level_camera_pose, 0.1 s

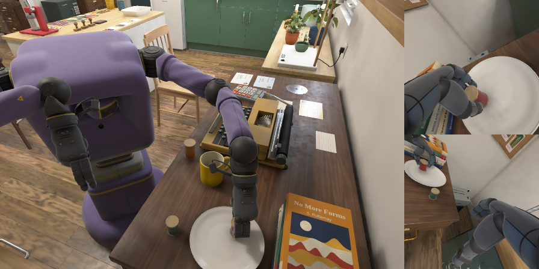R -294 429 396, 0 100 0, 41 0 -91, 83, tips 17 -11 104, 26 92 107, 7 92 107. L 92 564 323, -1 100 0, -7 0 100, 28, tips 17 -17 105, 26 -61 106, 7 -61 106. Camera 1372, 0 62 78, 100 0 0
R427607349500600500541500409083t500500500i500500500m500500500 L523641331499600500493500600028t500500500i500500500m500500500

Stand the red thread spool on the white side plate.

L523642331499600500493500600014t501489498i500508498m500504499
